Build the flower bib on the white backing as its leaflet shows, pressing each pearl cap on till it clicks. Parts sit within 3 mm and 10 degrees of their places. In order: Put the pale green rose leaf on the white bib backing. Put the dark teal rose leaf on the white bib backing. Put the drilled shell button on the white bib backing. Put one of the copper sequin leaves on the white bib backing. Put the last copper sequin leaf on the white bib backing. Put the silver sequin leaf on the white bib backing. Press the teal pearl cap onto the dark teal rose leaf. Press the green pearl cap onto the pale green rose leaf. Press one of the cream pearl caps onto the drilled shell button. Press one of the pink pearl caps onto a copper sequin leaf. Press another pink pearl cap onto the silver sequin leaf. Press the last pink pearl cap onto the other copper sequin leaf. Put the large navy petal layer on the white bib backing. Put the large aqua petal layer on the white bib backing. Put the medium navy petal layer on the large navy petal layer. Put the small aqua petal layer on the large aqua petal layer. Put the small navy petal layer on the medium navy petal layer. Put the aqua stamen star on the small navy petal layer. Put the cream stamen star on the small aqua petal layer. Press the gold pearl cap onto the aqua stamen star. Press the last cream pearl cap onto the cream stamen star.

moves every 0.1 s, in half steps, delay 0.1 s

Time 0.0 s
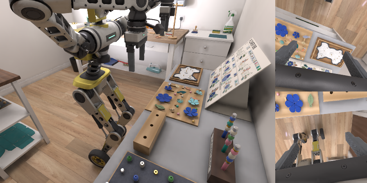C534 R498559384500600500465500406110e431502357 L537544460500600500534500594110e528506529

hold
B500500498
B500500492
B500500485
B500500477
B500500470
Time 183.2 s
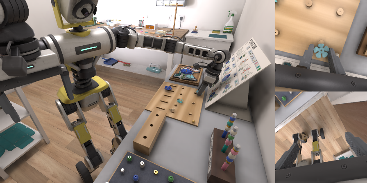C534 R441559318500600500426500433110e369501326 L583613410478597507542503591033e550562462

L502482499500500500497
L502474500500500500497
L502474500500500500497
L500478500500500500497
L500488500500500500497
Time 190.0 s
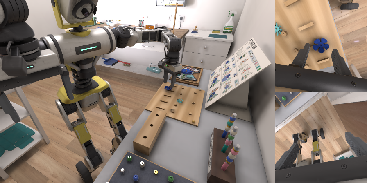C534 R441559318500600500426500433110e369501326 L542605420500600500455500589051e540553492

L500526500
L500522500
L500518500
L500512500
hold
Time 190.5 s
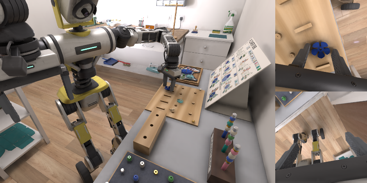C534 R441559318500600500426500433110e369501326 L542611420500600500454500589051e540554492

hold
L500500500500500500497
hold
L500500500500500500497
hold
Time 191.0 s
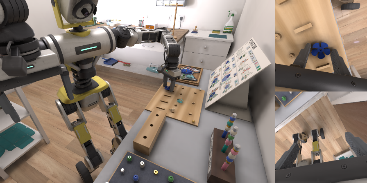C534 R441559318500600500426500433110e369501326 L542611420500600500454500589045e540554492

L500500500500500500497
hold
L500500500500500500497
hold
L500500500500500500497
L500500500500500500497
L500498500500500500497
L500494500500500500497
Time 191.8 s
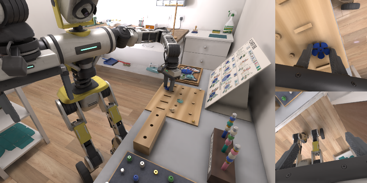C534 R441559318500600500426500433110e369501326 L542611420500600500454500589040e540554492

L500490500500500500497
L500480500500500500497
L500472500500500500497
L500474500500500500497
L500480500500500500497
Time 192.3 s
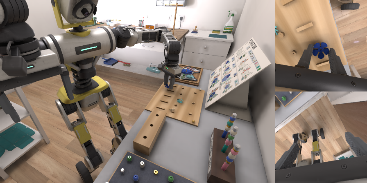C534 R441559318500600500426500433110e369501326 L542607420500600500454500589037e540554492

L500490500500500500497
L500496500500500500497
L500500500500500500497
L500500500500500500497
L501498504500500500497
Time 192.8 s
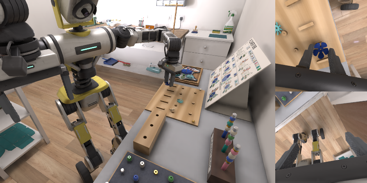C534 R441559318500600500426500433110e369501326 L542604420500600500454500589034e540553492

L511488515500504500497
L526480531500508500497
L543484553500514500497
L556492569500522500497
L560498576500526500497e460464548
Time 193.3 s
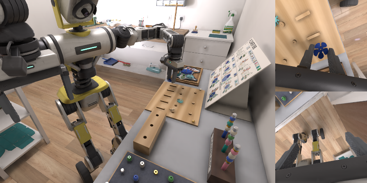C534 R441559318500600500426500433110e369501326 L548601427500600500460500592032e536548498

L564500579500528500497e459472542
L564500579500530498497
L563500581500532498497
L563500581500532500497
L564500579500530500497
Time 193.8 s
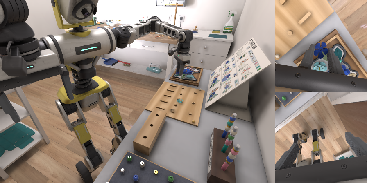C534 R441559318500600500426500433110e369502326 L565601449500600500486500599030e526540509

L561500574500526498497
L556500569500524498497
L547504561502520500497
L538510548502514500497
L524516530500508498497
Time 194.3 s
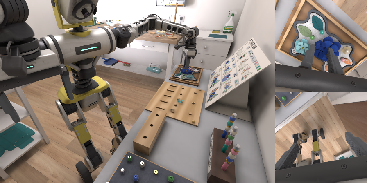C534 R441559318500600500426500433110e369502326 L581601469500600500510500600029e523538511

L513520515500504498497
L505512505500502498497
hold
L500500500500500500497
hold
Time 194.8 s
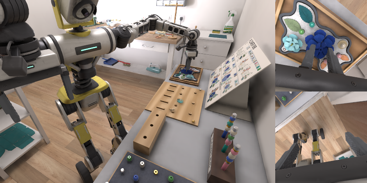C534 R441559318500600500426500433110e369502326 L585604473500600500514500599028e523538511

L500500500500498500497
hold
L500500500502500500497
hold
L500500498500500500497
hold
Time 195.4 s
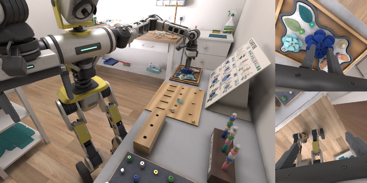C534 R441559318500600500426500433110e369502326 L585604473500600501514499599027e524538510

L500500500500500500497
L500502500
L500504498
L501506496500500500497
hold
L500504500
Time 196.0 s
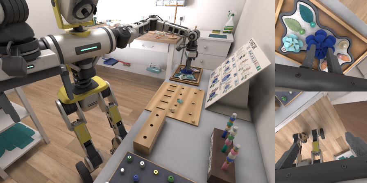C534 R441559318500600500426500433110e369502326 L585605472500600500514500599027e524538510

L500506500
L500506500500500500497
L500506500
L500506500
L500510500
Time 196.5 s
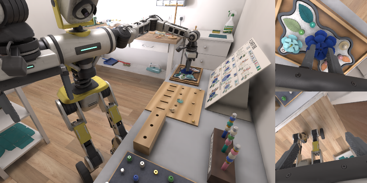C534 R441559318500600500426500433110e369502326 L585606472500600500513499599029e524538510

L500510500500500500497
hold
L500500500498500500497
hold
L500500500500500500497
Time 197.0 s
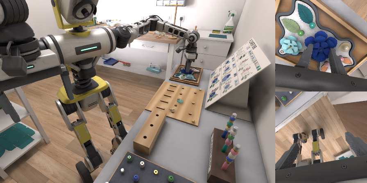C534 R441559318500600500426500433110e369502326 L585608472500600500513500599038e524538510

hold
hold
hold
L500500500500500500510
L500500500500500500505
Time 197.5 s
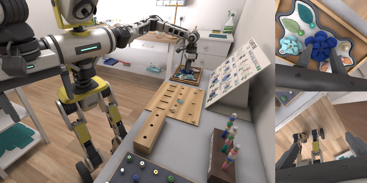C534 R441559318500600500426500433110e369502326 L585608472500600500514500599050e524538510

L499488498
L497470493500498500500e497506503
L490462471500486500497
L475470439500472500500
L466482416500460500500
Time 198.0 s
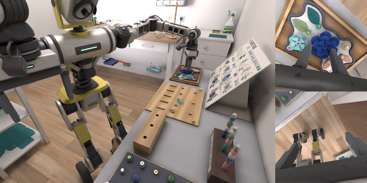C534 R441559318500600500426500433110e369502326 L583602468501600500506500600043e524539510

L462494407500452500500
L461500404500446502500
L461500404500442502500
L461500404500438500500
L461500404500436500500
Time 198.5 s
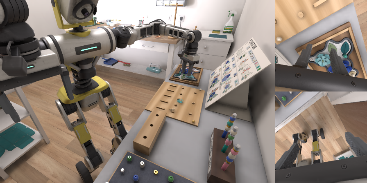C534 R441559318500600500426500433110e369502326 L572601442500600500458500591043e532545503

L463500403498434500500
L463500403498434500500
L461500404500436500500e540532427
L461500404500438500500
L463500405500444500500
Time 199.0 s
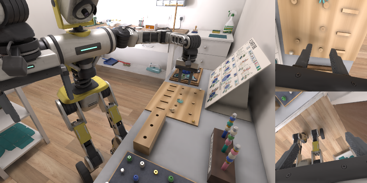C534 R441559318500600500426500433110e369502326 L562600415500600501414500551043e543555487

L464504409500450502500
L467506420498458501500
L472512434498466500500
L480520454500478500500
L491526477500488500500
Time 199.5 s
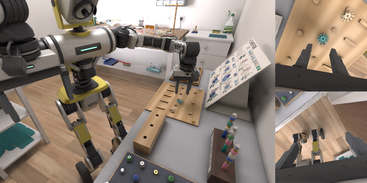C534 R441559318500600500426500433110e369502326 L553602393500600500401500513043e549562465

L497522493
L500510500
hold
hold
L502512500
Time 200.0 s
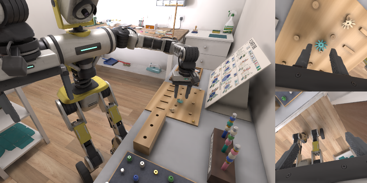C534 R441559318500600500426500433110e369502326 L552606392500600500400500509043e549564463

L502524500
L500526502
L500524500
L500518500
L500512500
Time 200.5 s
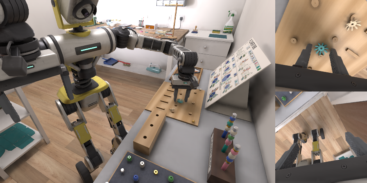C534 R441559318500600500426500433110e369502326 L552612392500600500400500510043e549565463

hold
hold
L500500500500500500497
hold
L500500500500500500497
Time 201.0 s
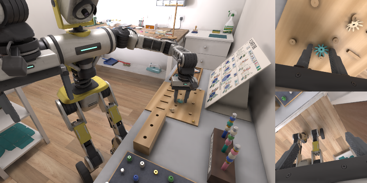C534 R441559318500600500426500433110e369502326 L552613392500600500400500510040e549566463

hold
L500500500500500500497
hold
L500500500500500500497
hold
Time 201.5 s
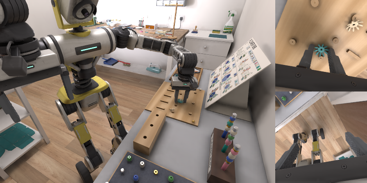C534 R441559318500600500426500433110e369502326 L552613392500600500400500510032e549566463

L500500500500500500497
hold
L500500500500500500497
L500500500500500500497
L500500500500500500497
L500496500500500500497
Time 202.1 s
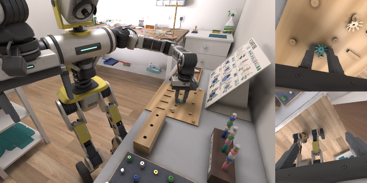C534 R441559318500600500426500433110e369502326 L552613392500600500400500510029e549566463

L500490500500500500497
L500480500500500500497
L500472500500500500497
L500472500500500500497
L500478500500500500497
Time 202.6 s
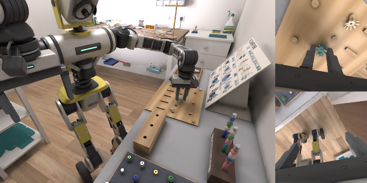C534 R441559318500600500426500433110e369502326 L552609392500600500400500510026e549565463

L500490500500500500497
L500496500500500500497
L500500500500500500497
L500500500500500500497
L501498502500500500497
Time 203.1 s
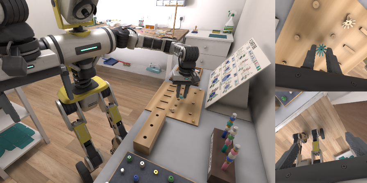C534 R441559318500600500426500433110e369502326 L552606392500600500400500510024e549564463

L505484514500498500497
L512470527500498500497
L522474555500496500497
L531488579500494500497
L536496591500492500497
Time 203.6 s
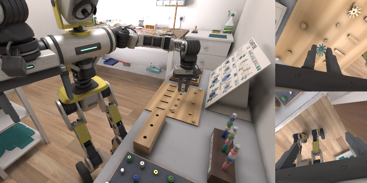C534 R441559318500600500426500433110e369502326 L556601401500600500400500507022e549561469

L536498593498492500497
L536500593498492500497
L538500593500492500497
L536500591500490500497
L536500591500490500500
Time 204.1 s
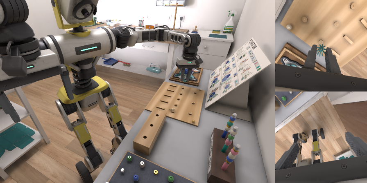C534 R441559318500600500426500433110e369502326 L566601427500600499400500499021e540552492

L538500593500490500497
L538500593498492500500
L536500593498492500497
L536500591500492500500
L535500586500492500497
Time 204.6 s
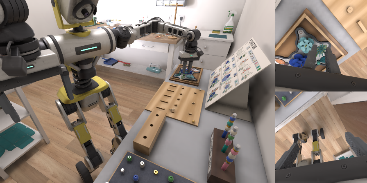C534 R441559318500600500426500433110e369502326 L576601452501600497400500490020e529541506

L532500582500492500500
L527504570e482494514
L522510555500496500497
L515516534
L506520518
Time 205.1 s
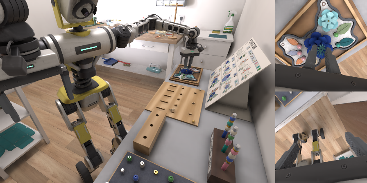C534 R441559318500600500426500433110e369501326 L584602471501600497401500485020e523538511

L503512505
L502504500500500498497
hold
L498500500500500500500
hold
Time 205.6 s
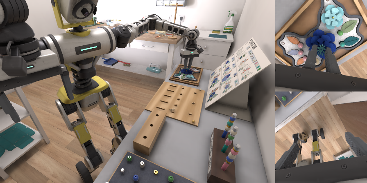C534 R441559318500600500426500433110e369501326 L584604473501600497401501485020e523538511

L500502500
L502504500
L500506498
hold
L500504500500500500497
L500506500
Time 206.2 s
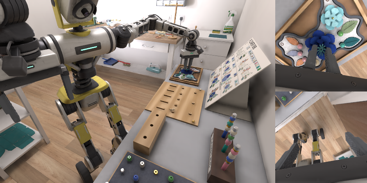C534 R441559318500600500426500433110e369501326 L584605472501600497401500485020e523538511

L500506500
L500506500
hold
L500506500
L500504500500500500497
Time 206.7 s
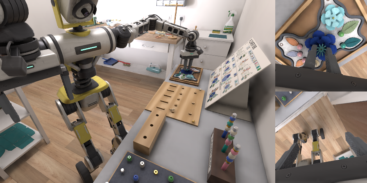C534 R441559318500600500426500433110e369501326 L584606472501600497401501485022e523538511

hold
L500498500500500500497
hold
L500500500500500500497
hold
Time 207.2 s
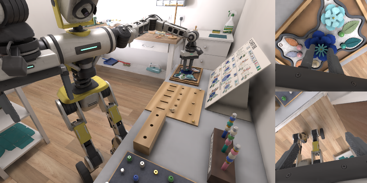C534 R441559318500600500426500433110e369501326 L584607472501600497401501485030e523538511

hold
L500500500500500500507
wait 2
L500500500500500500510
L500500500500500500504
L499490498500500500497
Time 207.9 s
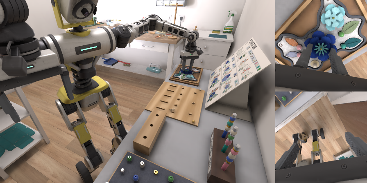C534 R441559318500600500426500433110e369501326 L584607472501600497401501485042e523538511

L494472490
L483466469496500499500
L468474437490498500500
L456486416485498501500
L452496407484498498500
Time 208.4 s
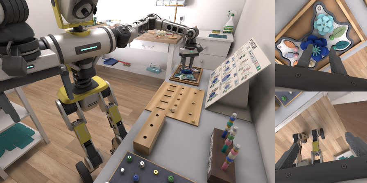C534 R441559318500600500426500433110e369501326 L580601465501600494401500484039e522537511

L449500404482496498500
L449500404480496499500
L449498404480498499500
L449498404478498499500
L451498404478496499500
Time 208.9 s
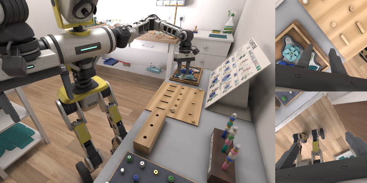C534 R441559318500600500426500433110e369501326 L567600439503597477402499482039e524538510

L451498404477496501500
L449498402477498501500
L451498404478498499500
L451498404478496499500
L449498404480496499500
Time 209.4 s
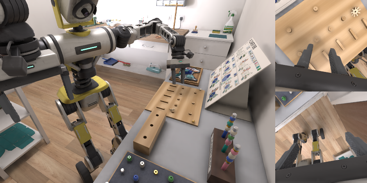C534 R441559318500600500426500433110e369501326 L553600412505590457402496480039e531543505

L452500407482498500500
L456502409484498500500
L464510419485498501500e535540440
L476522435488498499500e526530451
L489526452492498500500e517524461
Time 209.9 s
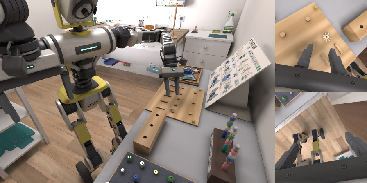C534 R441559318500600500426500433110e369501326 L540601387506582443403492478039e541555490

L497526470e510522476
L501520486
hold
hold
L500500500
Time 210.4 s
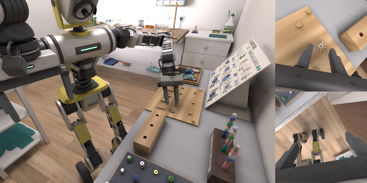C534 R441559318500600500426500433110e369502326 L539606379507580440403491477039e544559484

hold
L501506496
L500514490498500500500
L499520485
L499520485
L501516488
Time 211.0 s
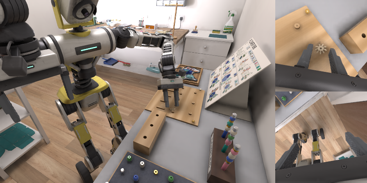C534 R441559318500600500426500433110e369502326 L539609376507579439403491478039e544561482

L502512492
L501506494
hold
hold
L500500500500498500497
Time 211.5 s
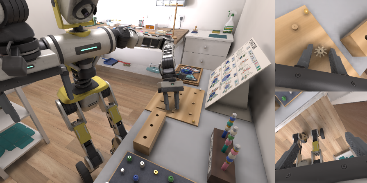C534 R441559318500600500426500433110e369502326 L539611375507579439403491478039e545563480

hold
L500500500500500500497
L500500500500500500497
L500500500500500500497
L500500500500500500497
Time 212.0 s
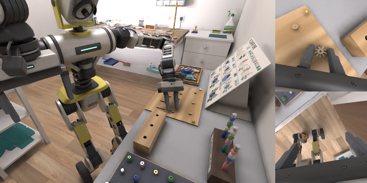C534 R441559318500600500426500433110e369502326 L539611375507579439403491477031e545563479

L500500500500500500497
L500500500500500500497
L500500500500500500497
L500500500500500500497
L500500500500500500497
L500500500500500500497
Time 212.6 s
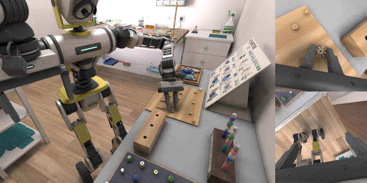C534 R441559318500600500426500433110e369502326 L539611375507579439403491477027e545563479

L500500502500500500497
L499496504500500500497
L501492506500500500497
L501482506500500500497
L499476506500500500497
L499476504500500500497
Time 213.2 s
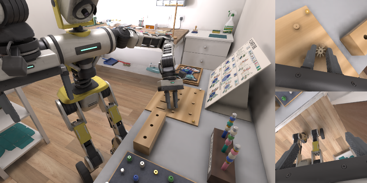C534 R441559318500600500426500433110e369502326 L539609376507579439403491477024e545562481

L500478502500500500497
L500488500500500500497
L500496500500500500497
L500500500500500500497
L500500500500502500497
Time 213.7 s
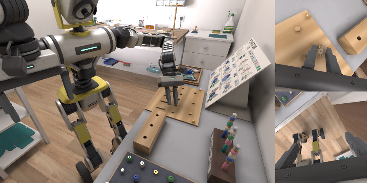C534 R441559318500600500426500433110e369502326 L539605376507579439403491477022e545561481

L500500500500502500497
L500500500500500500497
L500500500500500500497
L500498500500500500497
L506482510504498501497
L514468526506498501497
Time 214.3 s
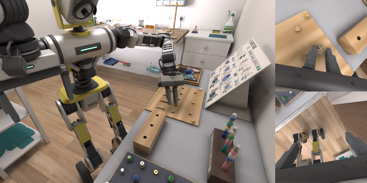C534 R441559318500600500426500433110e369502326 L539604377507579440403491477020e545561481

L531472551510498502500
L546488575516498504497
L554496587518496504500
L555500589519496505497
L553504589521496505500
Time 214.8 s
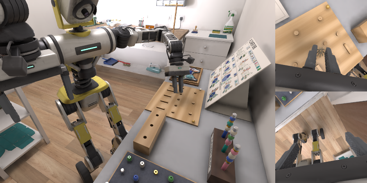C534 R441559318500600500426500433110e369502326 L550599395506587450404492473019e540553492

L553504589521496505497
L553504589523496506500
L553502591523494506500
L553502591524494504497
L553502589524496504500
